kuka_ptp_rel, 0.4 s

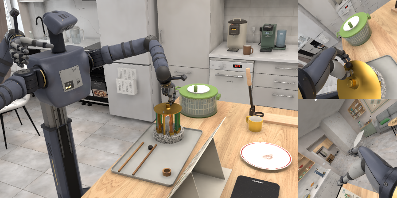R joints 86 64 -28 119 39 -95 124, 518 -382 646, 95 29 -13, 30 -95 5, 96, tips 15 -12 123, 21 106 124, 4 106 125, -13 107 122, -28 104 102. L joints 107 42 -118 92 89 -108 159, 517 336 192, 1 0 -100, 41 -91 0, 33, tips 15 -23 125, 24 -71 126, 6 -71 125, -10 -40 66, -22 -39 59. Torso joints 793. Camera 1409 -892 866, -60 70 -40, 77 63 -6

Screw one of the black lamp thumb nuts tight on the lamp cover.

R: PTP_REL {A1 -0.28, A2 0.21, A3 0.10, A4 -0.19, A5 0.07, A6 0.39, A7 -0.04}
L: PTP_REL {A1 -0.19, A2 -0.64, A3 -0.11, A4 -1.05, A5 0.77, A6 -0.31, A7 1.20}
L: GRIP(33.3)
